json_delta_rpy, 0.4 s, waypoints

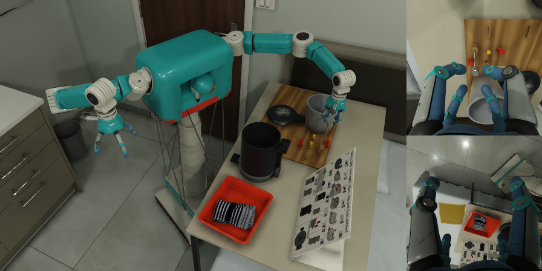R 321 -495 450, 0 0 -100, 0 100 0, 126, tips 0 -73 123, 72 0 123, 0 72 123, -72 0 123. L 571 404 242, 0 0 -100, -31 -95 0, 37, tips 0 25 123, 26 0 123, 0 -25 123, -25 0 123. Base. Camera 1149 -697 1239, -59 40 -70, 59 81 -3

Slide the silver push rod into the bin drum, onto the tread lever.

{"right": {"index": {"index_x": -0.1, "index_y": 0.0, "index_z": 0.0}, "ring": {"ring_x": 0.1, "ring_y": 0.0, "ring_z": 0.0}}, "left": {"position": {"x": -0.8, "y": -0.1, "z": -20.9}, "thumb": {"thumb_x": 0.0, "thumb_y": -0.1, "thumb_z": 0.2}, "index": {"index_x": 0.4, "index_y": 0.0, "index_z": 0.1}, "middle": {"middle_x": 0.0, "middle_y": -0.7, "middle_z": 0.3}, "ring": {"ring_x": -0.8, "ring_y": 0.0, "ring_z": 0.3}}}
